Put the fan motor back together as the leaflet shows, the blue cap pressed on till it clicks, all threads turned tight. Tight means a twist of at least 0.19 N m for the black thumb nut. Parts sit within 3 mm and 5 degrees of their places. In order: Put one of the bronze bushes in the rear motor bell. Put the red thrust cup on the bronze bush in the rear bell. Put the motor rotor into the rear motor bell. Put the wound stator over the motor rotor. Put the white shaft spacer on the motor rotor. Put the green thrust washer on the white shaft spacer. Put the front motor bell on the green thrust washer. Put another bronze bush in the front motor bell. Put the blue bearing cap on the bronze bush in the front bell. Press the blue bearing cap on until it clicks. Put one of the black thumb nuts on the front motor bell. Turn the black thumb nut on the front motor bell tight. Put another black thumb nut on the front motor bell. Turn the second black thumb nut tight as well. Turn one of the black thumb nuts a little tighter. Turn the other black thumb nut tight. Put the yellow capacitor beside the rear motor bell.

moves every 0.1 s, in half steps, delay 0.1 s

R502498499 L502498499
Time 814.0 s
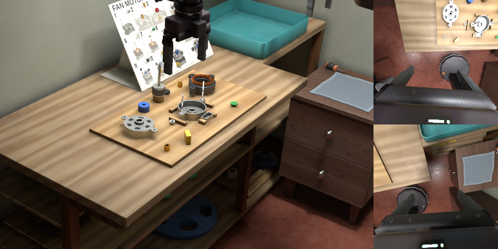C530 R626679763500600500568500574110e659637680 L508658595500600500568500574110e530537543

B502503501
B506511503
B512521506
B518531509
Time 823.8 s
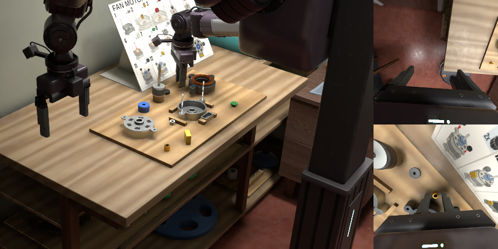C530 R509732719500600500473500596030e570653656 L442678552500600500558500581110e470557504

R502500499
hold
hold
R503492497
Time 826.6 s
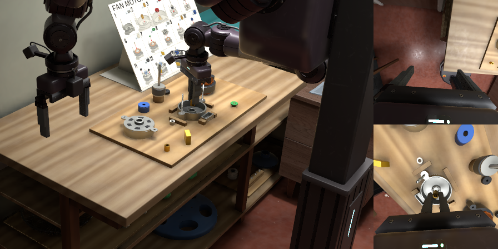C530 R519725674500600500454500589015e595665625 L442678552500600500558500581110e470557504

R501518502
R503514501
R503512501
R503512501
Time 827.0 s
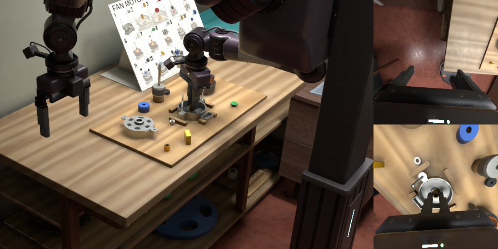C530 R519729674500600500454500589015e595665626 L442678552500600500558500581110e470557504

R503512501
hold
hold
R502500499500500500523
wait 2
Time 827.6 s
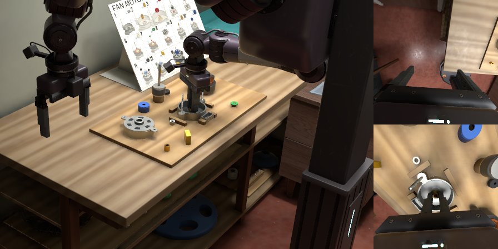C530 R519731674500600500454500589015e595665626 L442678552500600500558500581110e470557504

hold
hold
R503500501
R503498501
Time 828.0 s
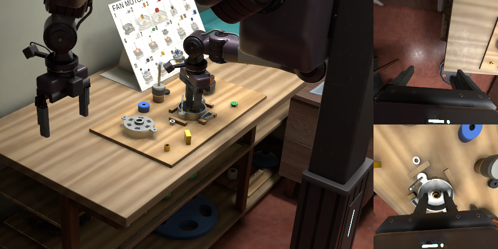C530 R519731674500600500454500589038e595665626 L442678552500600500558500581110e470557504

R501484506500498500500
R497470512
R490460531500496500500
R484458553500496500500
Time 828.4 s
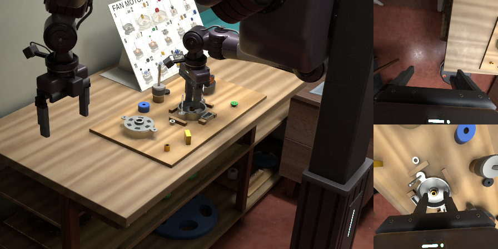C530 R518727676500600500453500588038e594665627 L442678552500600500558500581110e470557504

R478470578500494500500
R474484595500492500500
R480490603500492500500
R490494605500494500500
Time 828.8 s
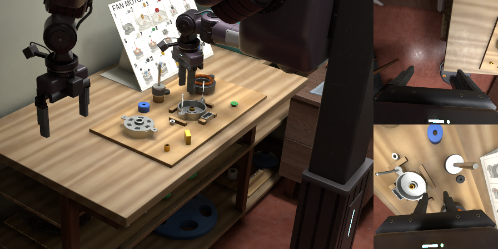C530 R512722694501600500449500586038e584663635 L442678552500600500558500581110e470557504

R509494603501494502500
R525494600501492502500
R544494594500492500500
R559496588500494500500
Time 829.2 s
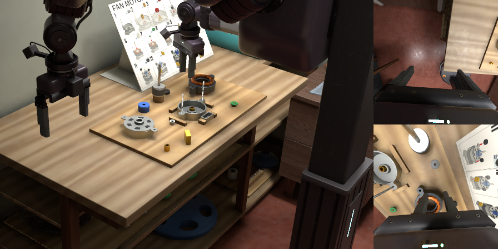C530 R514721714500600499444501583038e576658650 L442678552500600500558500581110e470557504

R569500581501494502500
R572504573503492501500
R566516558502492499500
R551524545500494500500
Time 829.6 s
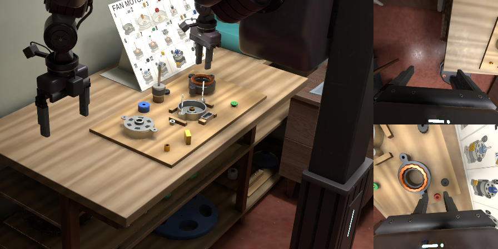C530 R530722734500600500439500579038e578654660 L442678552500600500558500581110e470557504

R532526527
R516522512
R505512502502498499500
hold
